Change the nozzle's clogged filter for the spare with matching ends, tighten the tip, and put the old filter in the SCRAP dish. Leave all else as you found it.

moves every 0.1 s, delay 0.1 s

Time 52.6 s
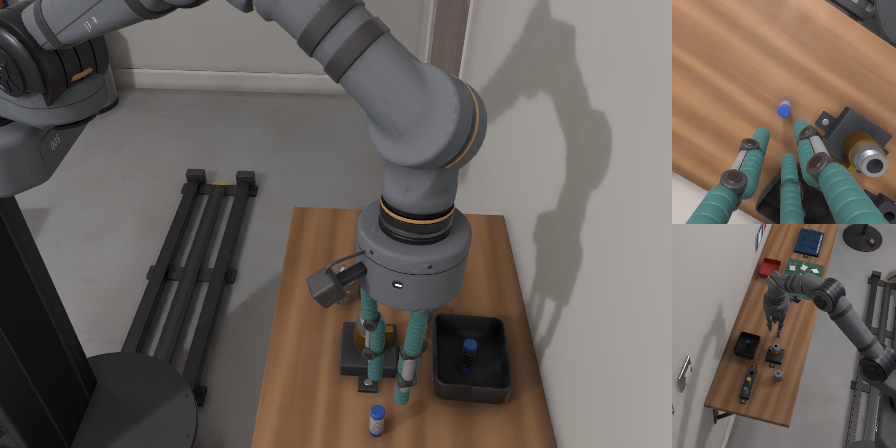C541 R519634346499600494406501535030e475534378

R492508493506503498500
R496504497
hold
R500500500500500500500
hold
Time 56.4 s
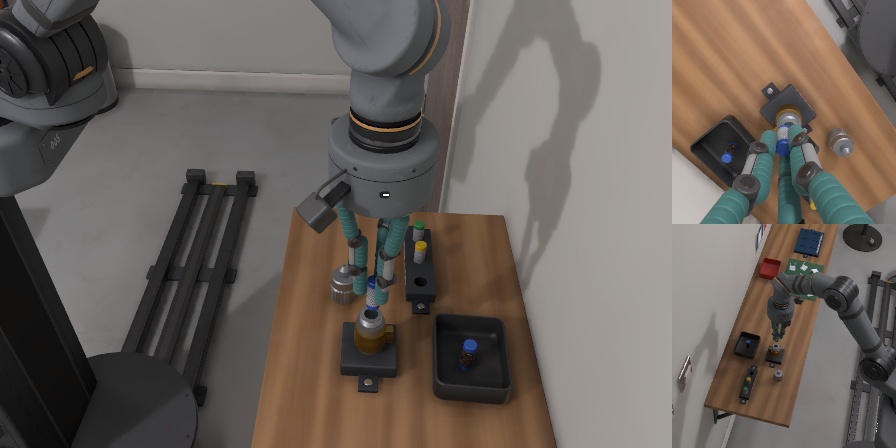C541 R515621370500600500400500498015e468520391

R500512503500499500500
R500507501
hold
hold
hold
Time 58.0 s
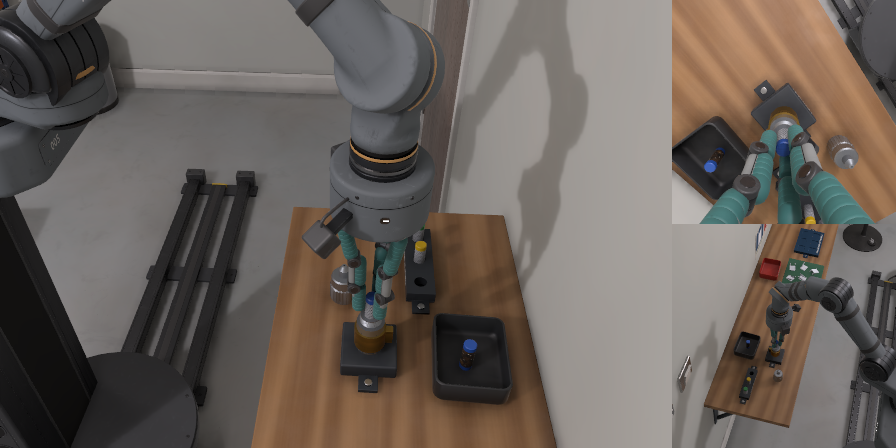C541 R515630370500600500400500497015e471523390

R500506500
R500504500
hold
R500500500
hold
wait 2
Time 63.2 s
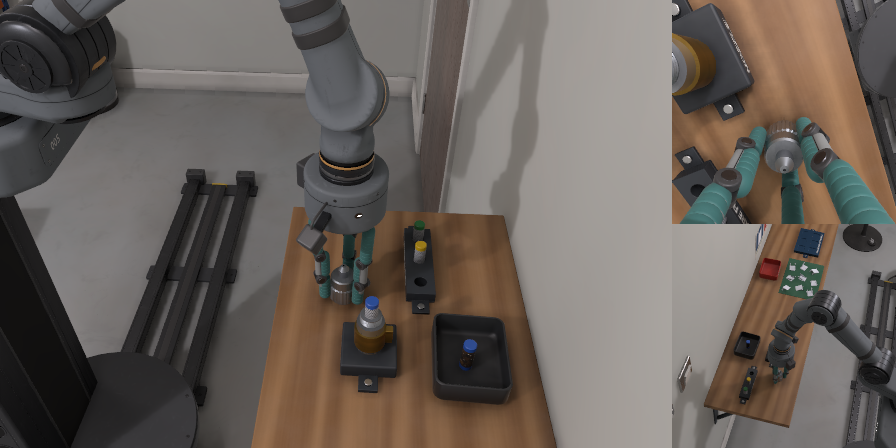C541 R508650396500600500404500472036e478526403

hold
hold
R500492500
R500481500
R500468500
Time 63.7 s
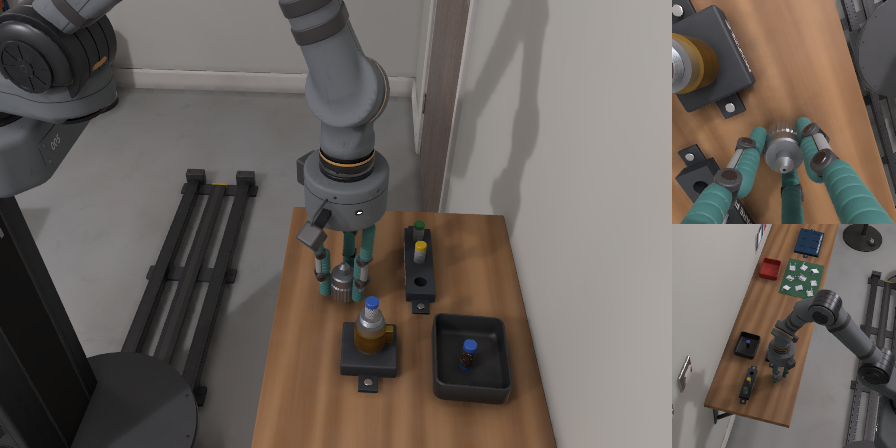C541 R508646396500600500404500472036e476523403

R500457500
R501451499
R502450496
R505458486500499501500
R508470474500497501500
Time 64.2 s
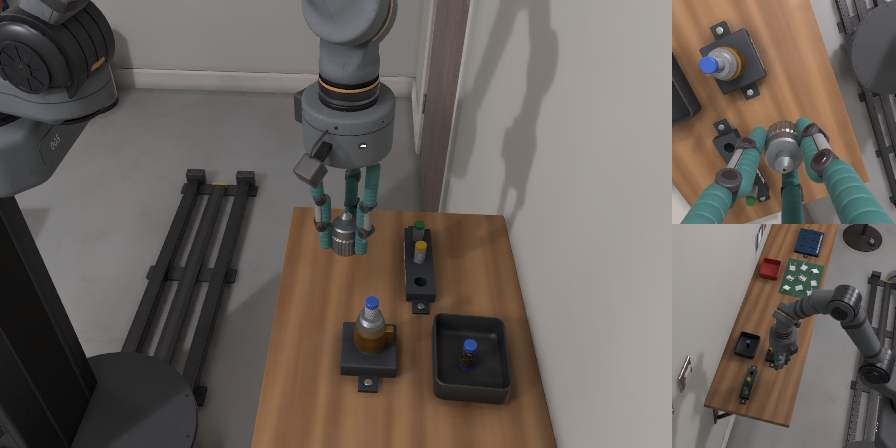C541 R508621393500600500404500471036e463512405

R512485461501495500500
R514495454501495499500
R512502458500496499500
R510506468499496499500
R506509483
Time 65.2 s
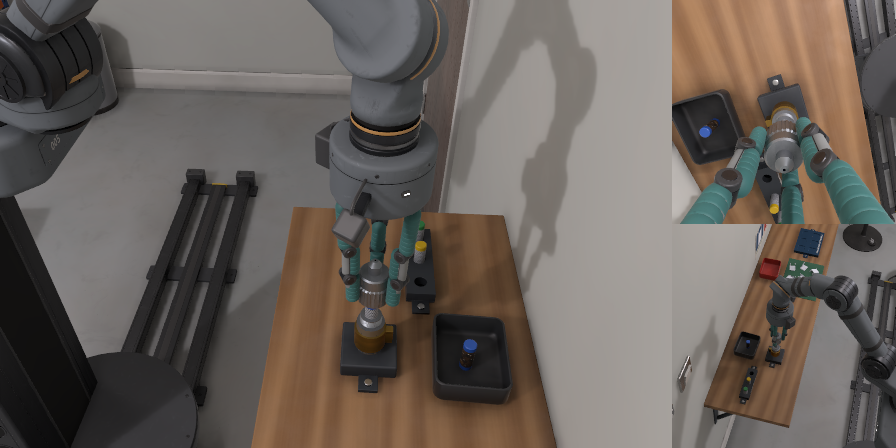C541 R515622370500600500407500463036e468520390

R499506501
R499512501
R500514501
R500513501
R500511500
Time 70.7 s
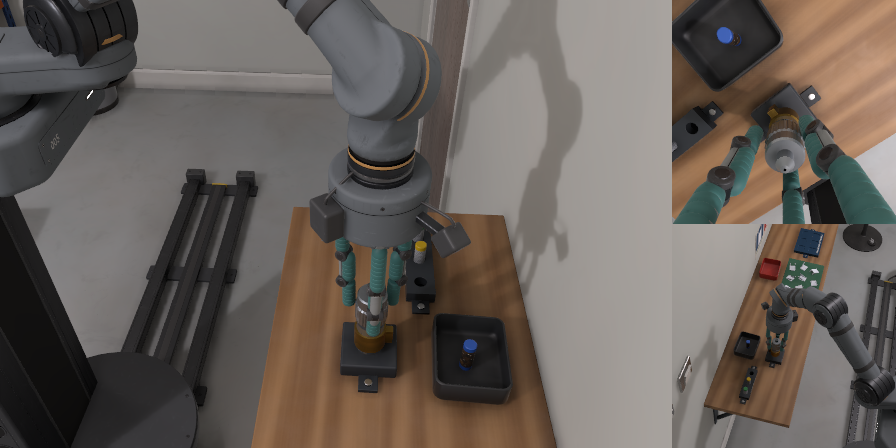C541 R515632371500600500519500402047e474529401

R500499499500448500500
R500500500501448500500
R500500500501448499500
R500500500500449499500
R500500500500449499500
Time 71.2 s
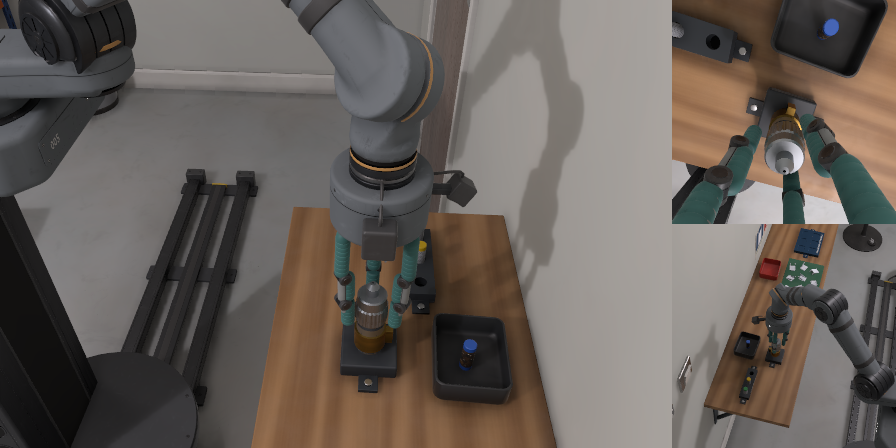C541 R515632371500600500593500462047e474526398

R500500500500448500500
R500500499500448500500
R500500499501449500500
R500500500501449499500
R500500500501448499500
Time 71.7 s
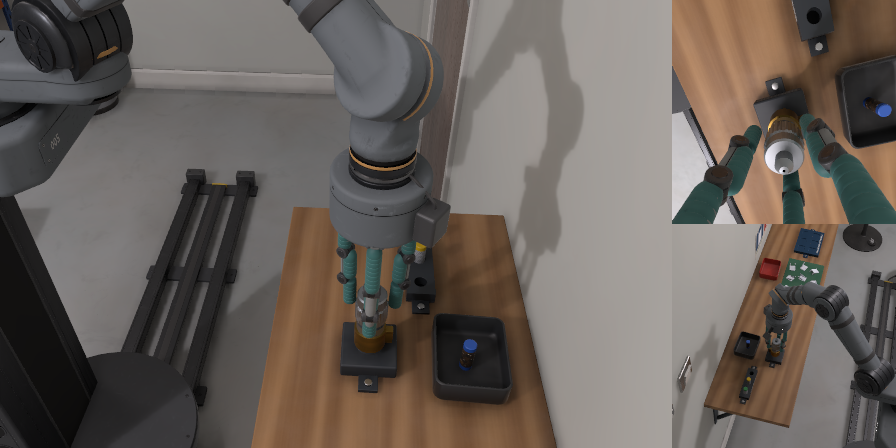C541 R515632370500600500583500556047e474525396

R500499500500448500500
R500500500500449500500
R500500500500449500500
R500500500501448499500
R500500500501448499500
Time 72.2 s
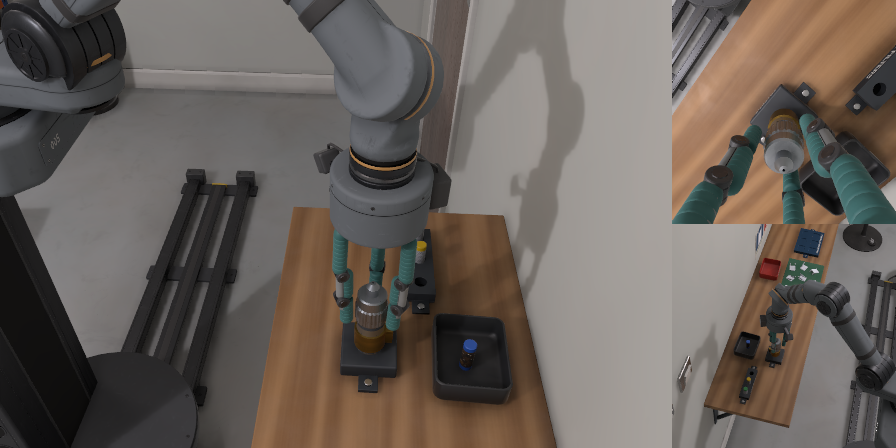C541 R515631371500600500498500600047e473524394

R500500500500448500500
R500500500500449500500
R500500500500449500500
R500499500501448499500
R500499500501448499500
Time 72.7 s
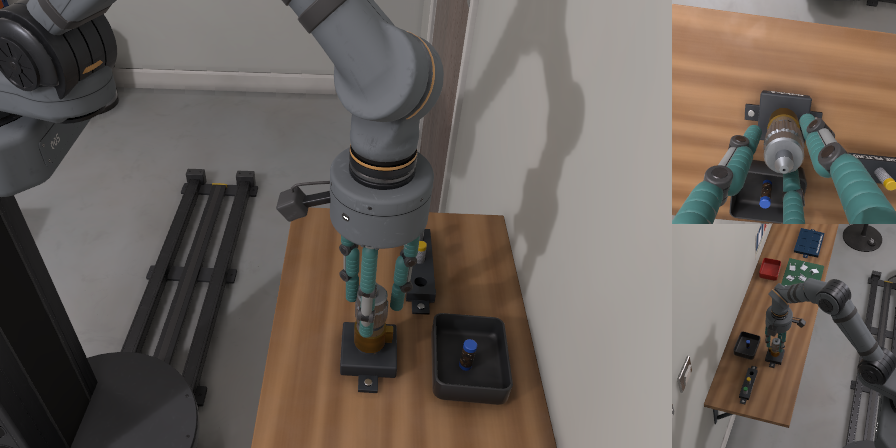C541 R515631371500600500415500553047e472523391

R499500499500448500500
R499501500500448500500
R500500500500452500460
R500500500500470500460
R500500500500489500460
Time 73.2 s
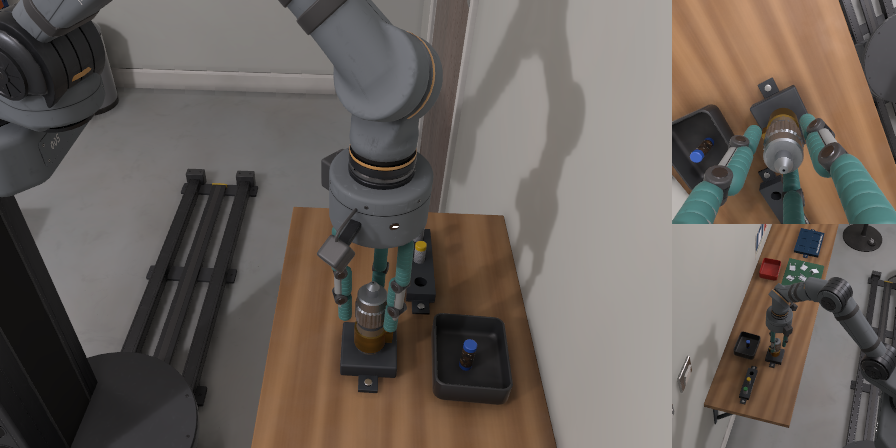C541 R515631370500600500407499464046e472523389

R500500500500498500460
R500500500500500500463
hold
hold
hold
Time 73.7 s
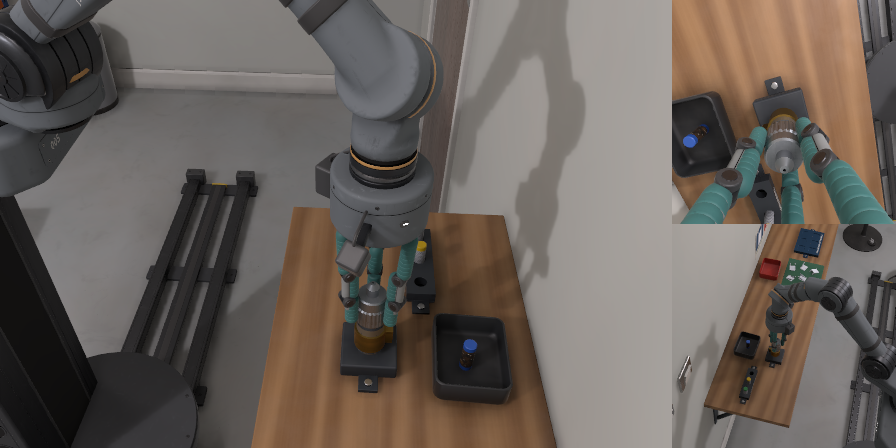C541 R515631371500600500409499460036e472523389

hold
R500500500500522500500
R500500500500544500500
R500500500500552500500
R500500500500552500500
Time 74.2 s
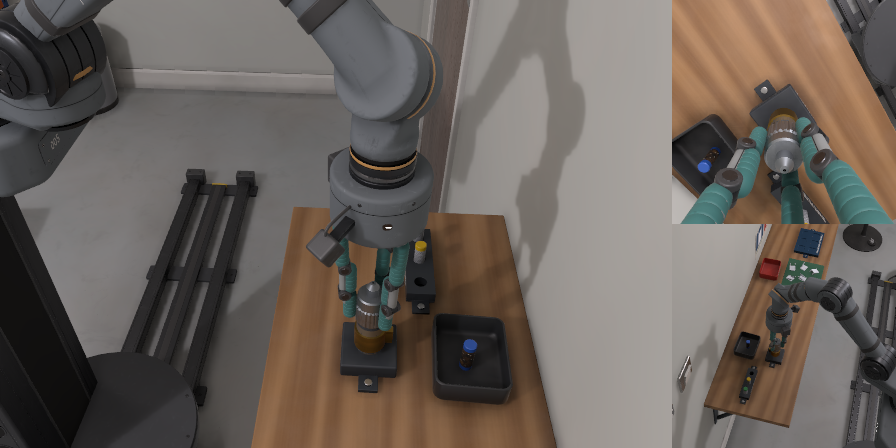C541 R515631371500600500401500511036e472523390

R500500500500552500500
R500500500500552501500
R500500500500552501500
R500500500500551501500
R500500500500551501500
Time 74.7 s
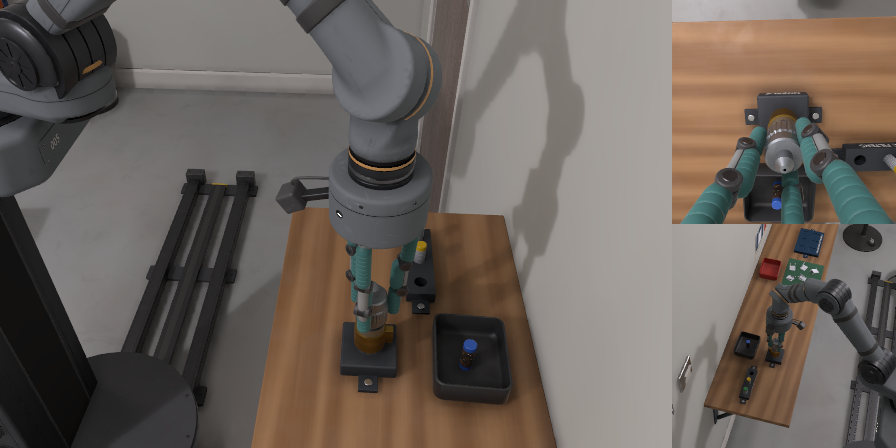C541 R515631371500600500455500589036e473523392

R500500500500552501500
R500500500500552501500
R500500500500552501500
R500500500500552501500
R500500500500552501500
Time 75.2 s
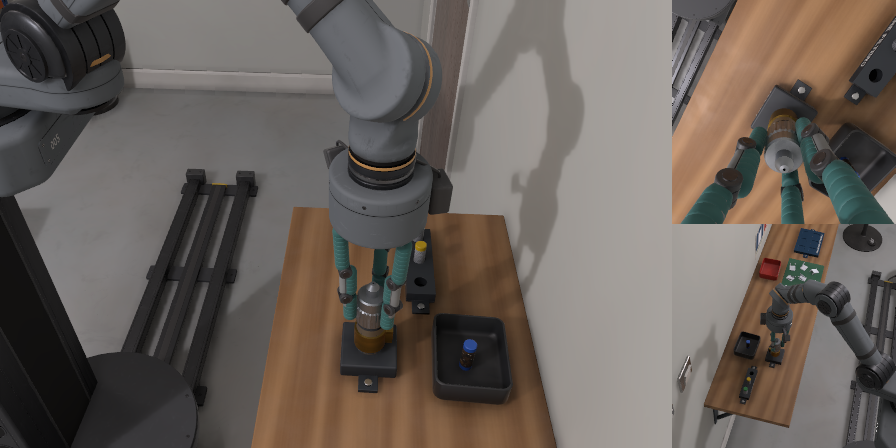C541 R515632371500600500550500587036e473524394

R500500500500552501500
R500500500500552500500
R500500500500551500500
R500500500500551501500
R500500500500552501500e501506507
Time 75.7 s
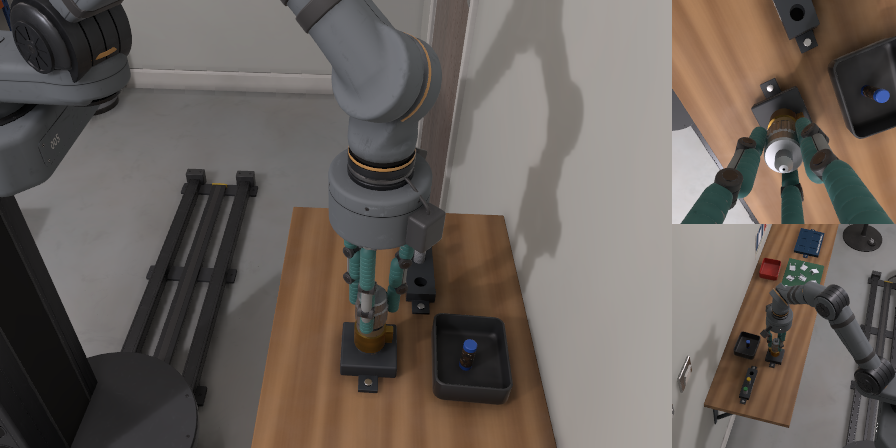C541 R515632370500600500600500506036e474525397

R500500500500552501500
R500500500500551501500
R500500500500552501500
R500500500500552501500
R500500500500552501500
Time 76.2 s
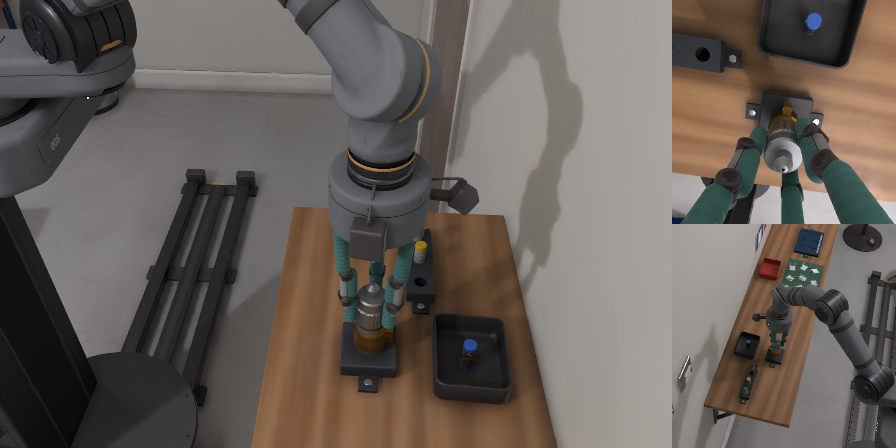C541 R515632370500600500560500420036e473528400

R500500500500552501500
R500500500500548501500
R500500500500529501500
R500500500500510501500
hold
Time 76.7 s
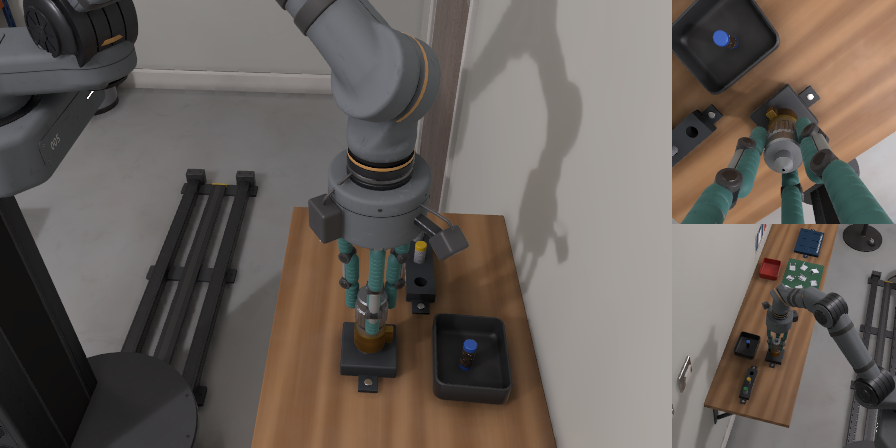C541 R515632370500600500498500400036e473529401

hold
R500500500500499501511
R500500500500495501500
R500500500501477500500
R500500500501458500500
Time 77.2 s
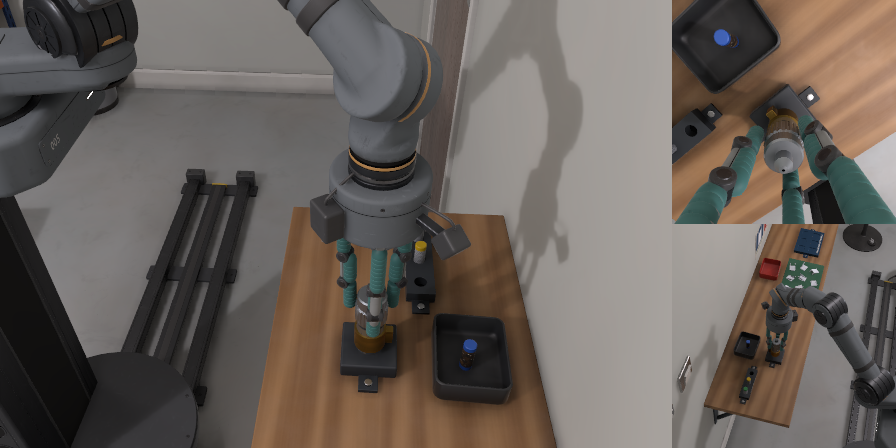C541 R515632370500600500513500401047e474529400

R500500500500450500500
R500500500500448499500
R500500501500448499500
R500500500500448500500
R500500500500448500500
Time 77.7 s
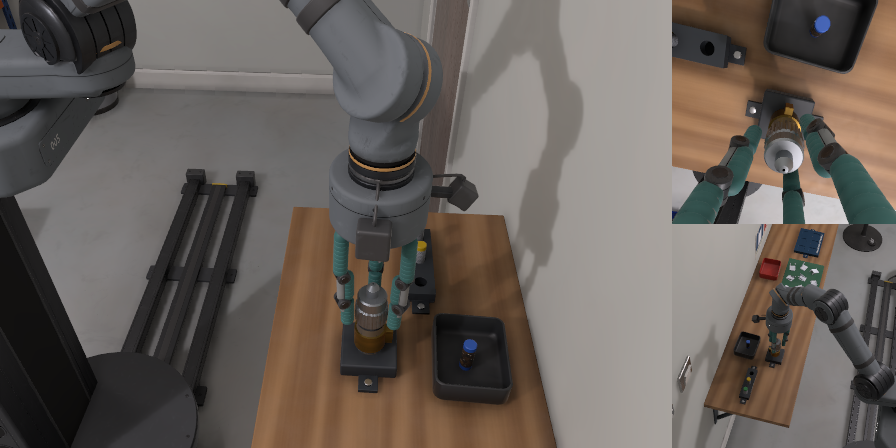C541 R515632371500600500590500456047e474527399

R500500499501449499500
R499500500501449499500
R500500500500448500500
R500500501500448500500
R500500500501448499500
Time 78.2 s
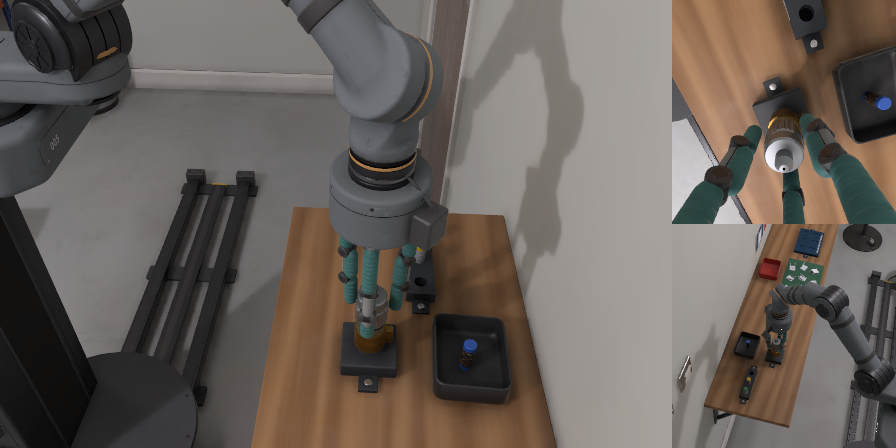C541 R515632371500600500586501551047e474525396

R500500499501449499500
R500500500500449500500
R500500500500448500500
R500500500500448500500
R500500500501449499500
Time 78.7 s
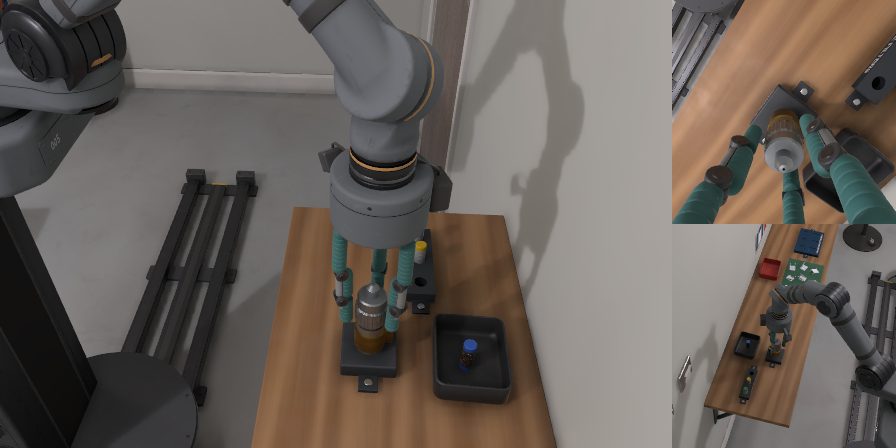C541 R515632370500600500505500600047e473524394

R500500500501448499500
R500500500500448500500
R500500500500448500500
R500500500500449500500
R500500500501449499500
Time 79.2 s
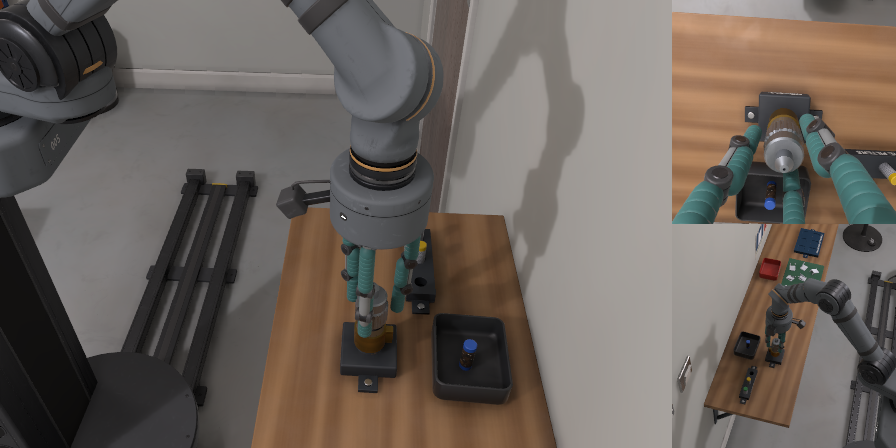C541 R515632370500600500419500559047e473524391

R500500500501448499500
R499500500500448500500
R500500500500448500500
R500500500500452500460
R500500500500470499460
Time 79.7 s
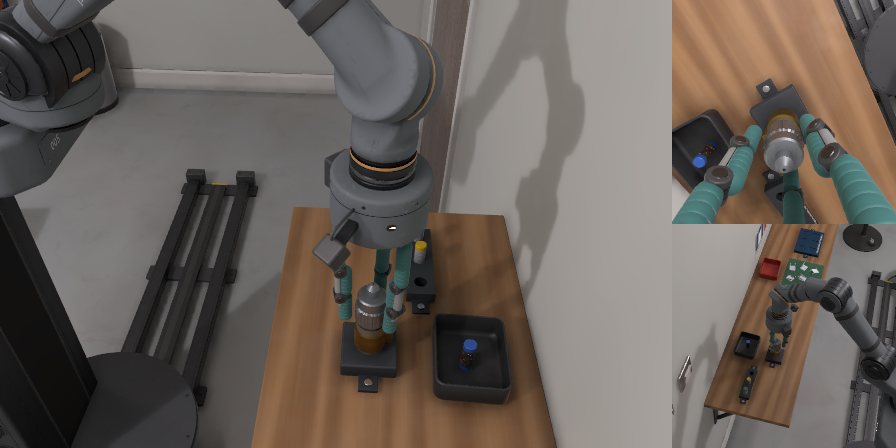C541 R515632371500600500406499467045e472524389

R500500500500489499460
R500499500500498500461
hold
hold
hold
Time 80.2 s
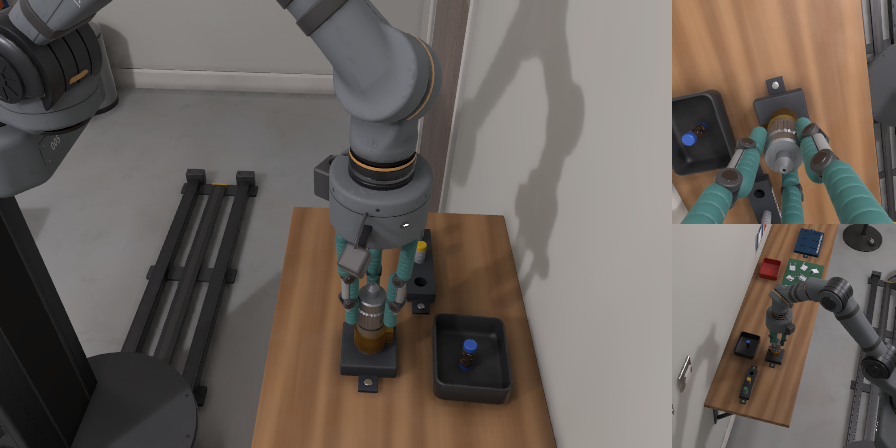C541 R515632371500600500410500457036e471523389

hold
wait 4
R500499500500522500500
R500499500500544500500
R500499500500551501500
R500499500500551501500
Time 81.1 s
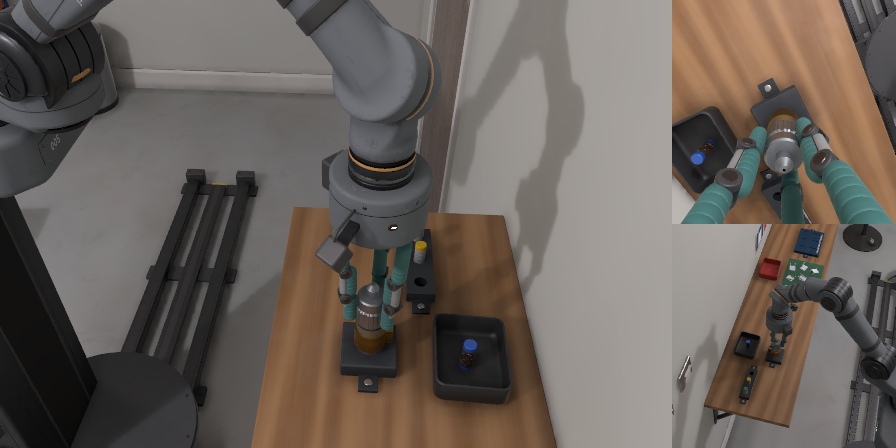C541 R515632371500600500400500498036e472523390

R500499500500552500500
R500499500500552500500
R500499500500552501500
R500499500500551501500
R500499500500551501500
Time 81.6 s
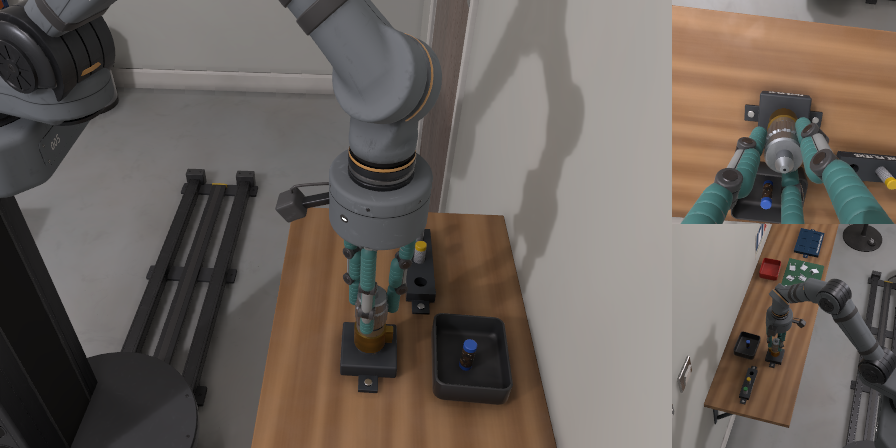C541 R515632371500600500444500583036e473524392

R500499500500552501500
R500499500500552501500
R500499500500552501500
R500499500500552501500
R500499500500552501500
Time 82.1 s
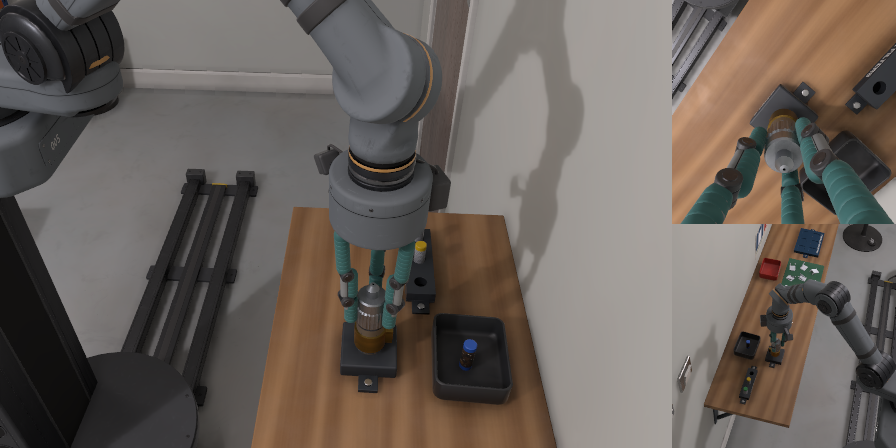C541 R515632371500600500538500592036e473524394

R500499500500552500500
R500499500500552500500e501504508
R500499500500551501500
R500499500500551501500
R500499500500552501500
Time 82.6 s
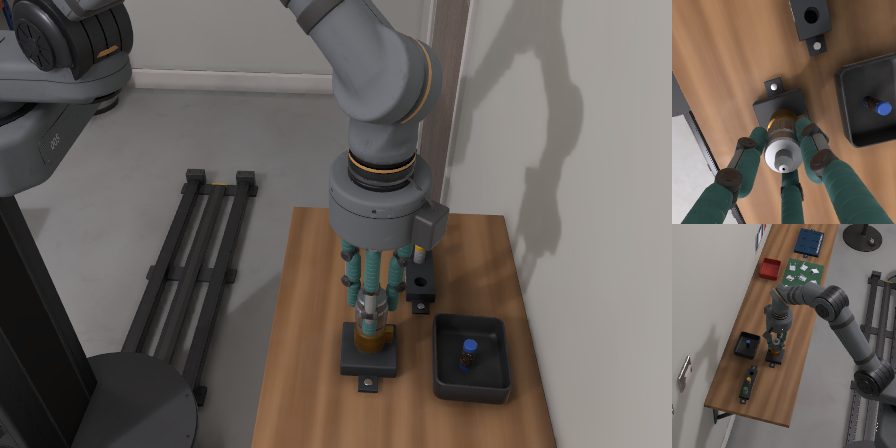C541 R515632370500600500598500519036e474526397

R500499500500552501500
R500499500500552501500
R500499500500552501500
R500499500500552501500
R500499500500551501500
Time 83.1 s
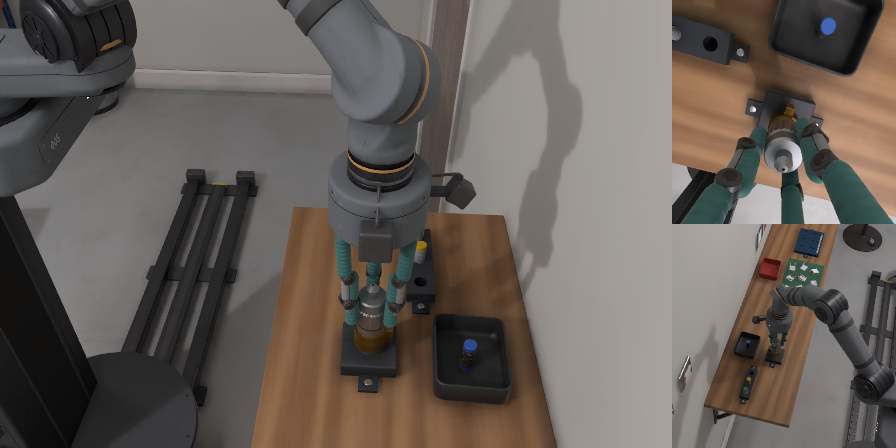C541 R515632370500600500569500428036e474528400

R500499500500552501500
R500499500500548501500
R500499500500530501500
hold
hold
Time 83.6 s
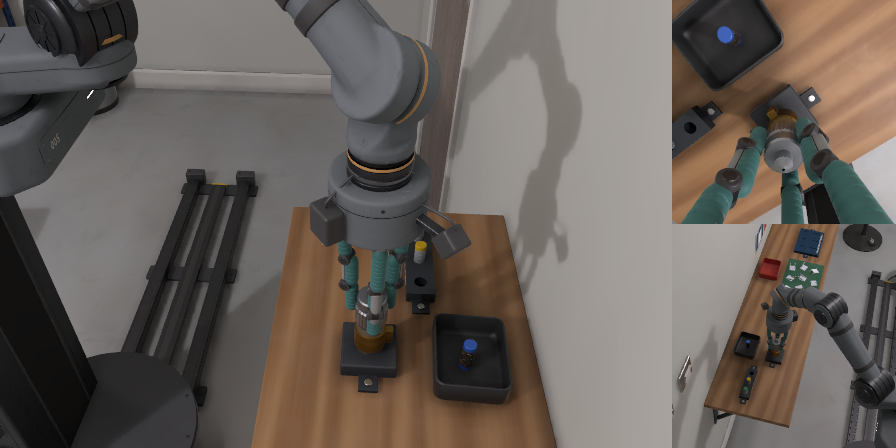C541 R515632370500600500501500400036e473529401

hold
R500499500500499501511
R500499500500495501500
R500499500500477500500
R499500500501458500500
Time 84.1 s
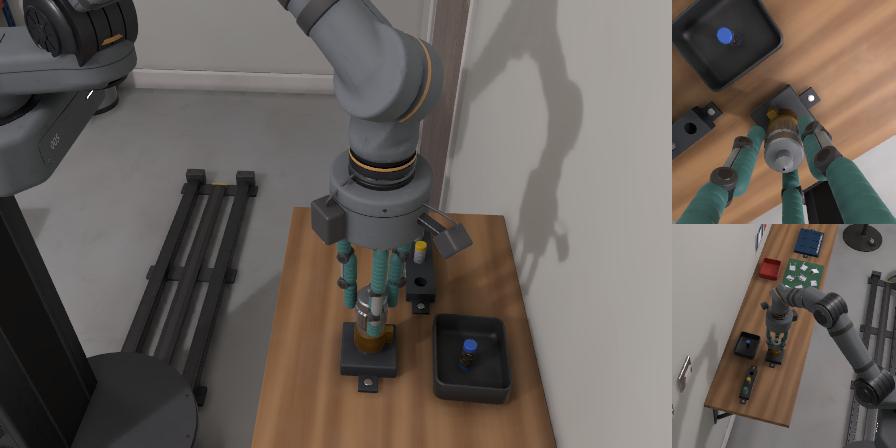C541 R515632370500600500516500401047e474529401

R499500501501450500500
R500500500500449499500
R500500500500448499500
R500500500500449500500
R500500500500449500500
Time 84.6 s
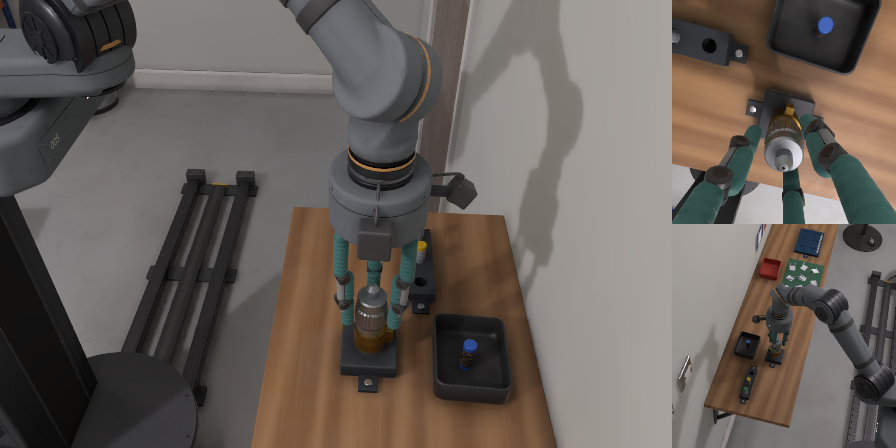C541 R515632371500600500591500458047e474527399

R500500500500448499500
R499500500501449499500
R499500500501449500500
R500500500500449500500
R501500500500448499500
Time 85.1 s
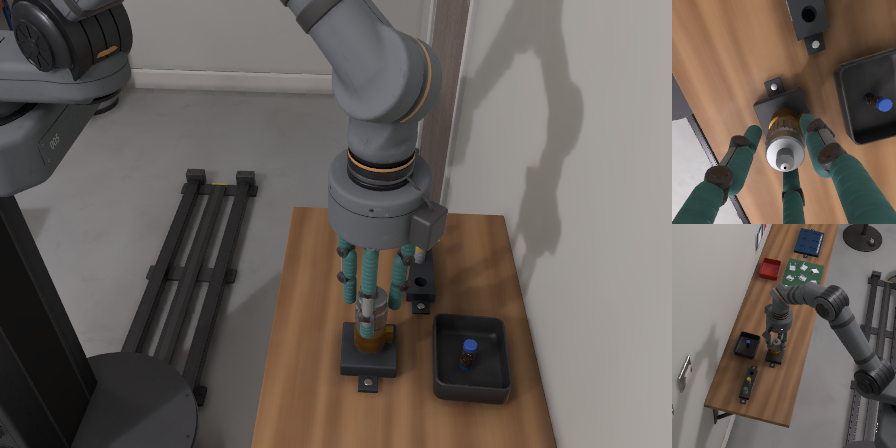C541 R515632370500600500585500552047e474525396

R500500500500449499500
R499500500500449500500
R500500500500449500500
R500500500501449500500
R500500500501449500500
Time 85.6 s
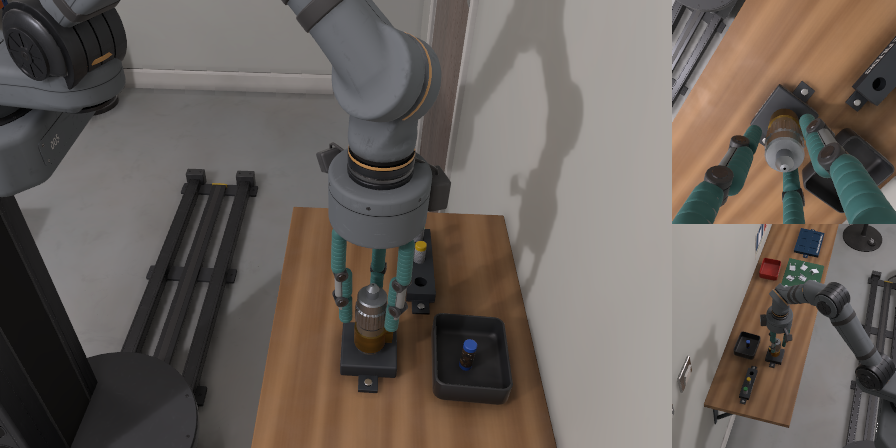C541 R515632371500600500504500600047e473524394

R500500500500448500500
R500500500500448499500
R500500500501449499500
R499500500500449500500
R500500500500449500500
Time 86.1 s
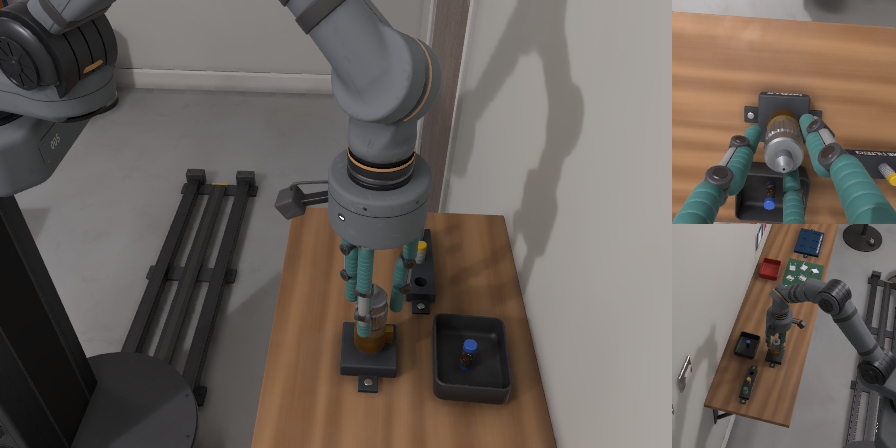C541 R515632371500600500419500558047e472523392

R500500500500449500500
R500500500500449500500
R500500500501448499500
R500500500501452499460
R500500499500470500460
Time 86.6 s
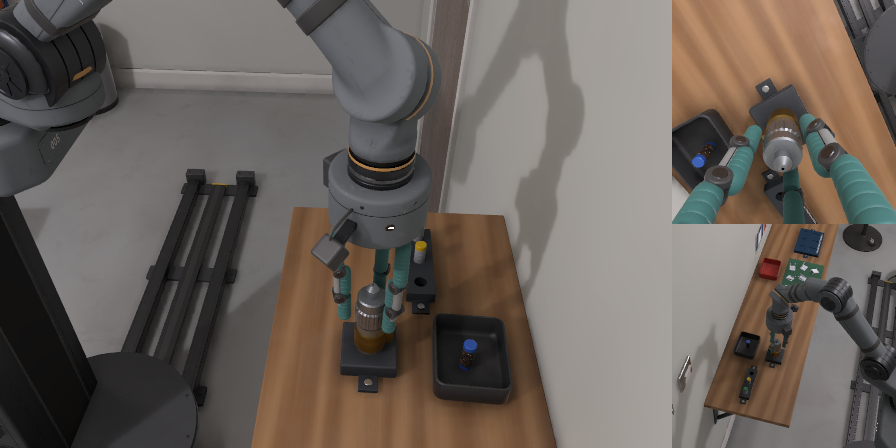C541 R515632371500600500406500467047e471523389

R500500500500488500460
R500500500500497500460
R499500501500500500462
hold
hold
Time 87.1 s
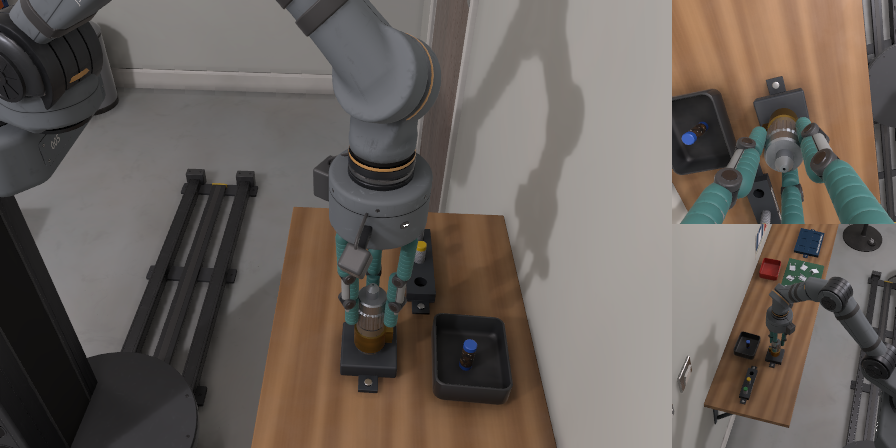C541 R515632371500600500410500456036e471523389

hold
hold
R499500500500523501500
R499500500500545501500
R499500500500552501500
R499500500500551501500
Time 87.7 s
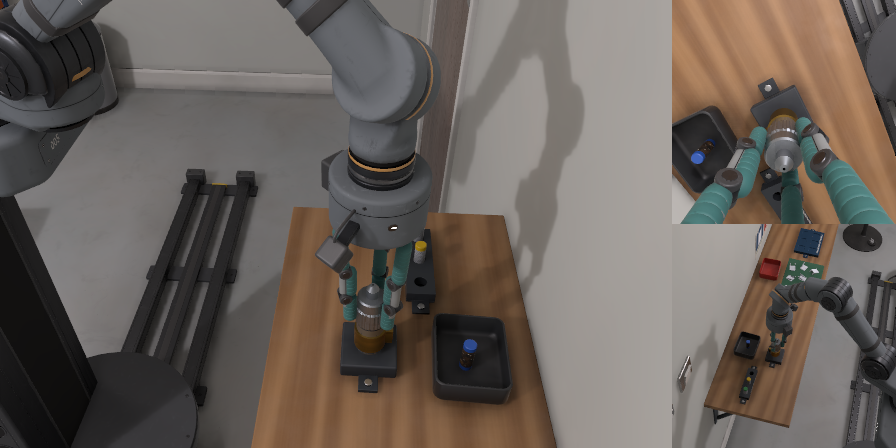C541 R515632371500600500400500499036e472523390

R499500500500551501500
R499500500500552501500
R499500500500552501500
R499500500500552501500
R499500500501552501500
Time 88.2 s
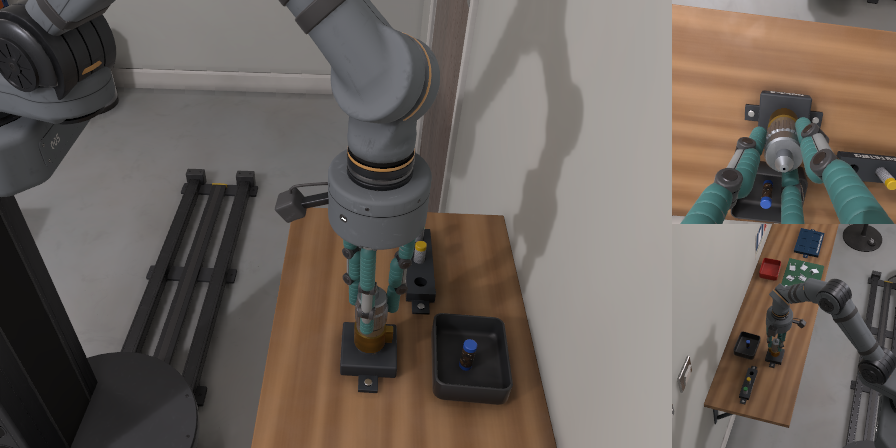C541 R515632371501600500443501582036e473523392

R499500500501552501500
R499500500500552501500
R499500500500552501500
R499500500500552501500
R499500500501552501500
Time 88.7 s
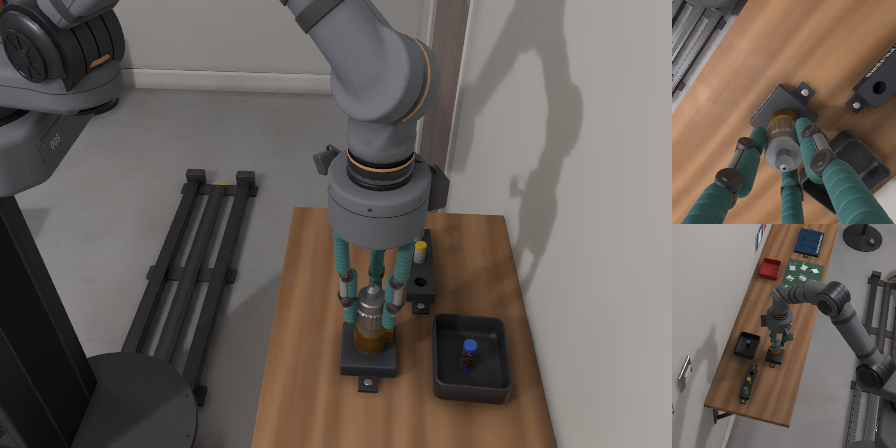C541 R515632371501600500538500592036e473524395

R499500500501551501500
R499500500500552501500
R499500500500552501500
R499500500500552501500
R499500500500552501500
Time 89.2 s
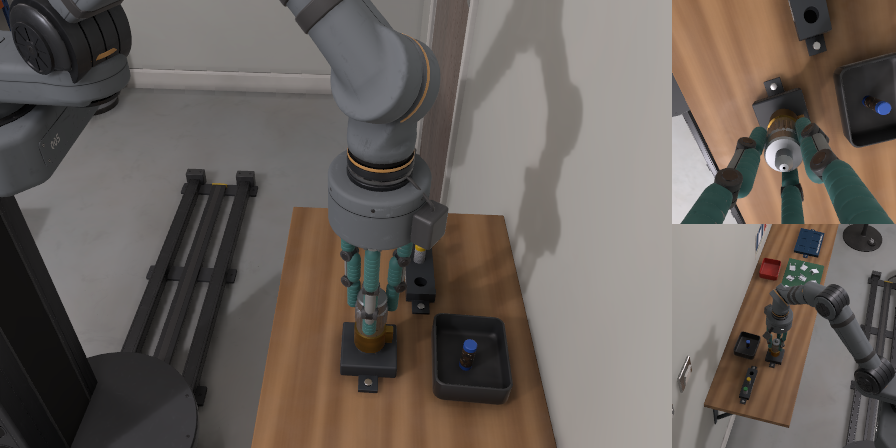C541 R515632370501600500598499519036e473525397

R499500500500551501500e501506506
R499500500501551501500
R499500500500552501500
R499500500500552501500
R499500500501552501500
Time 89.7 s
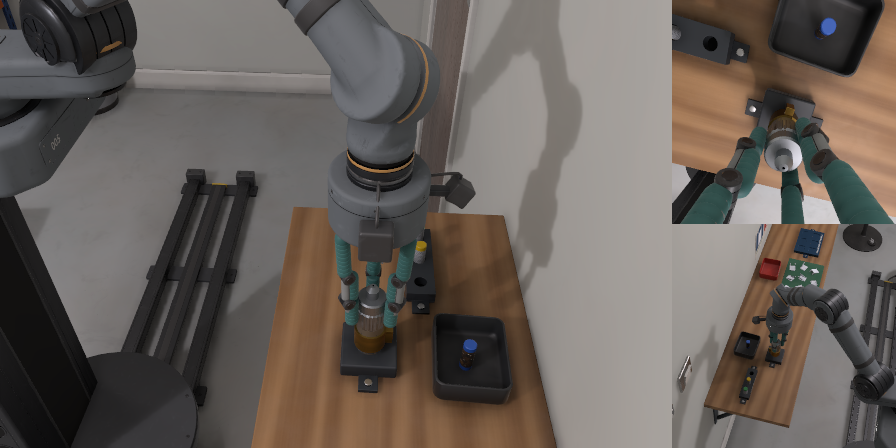C541 R515632370501600500570499428036e473528400

R499500500501552501500
R499500500501548501500
R499500500500529501500
R499500500500510501500
hold
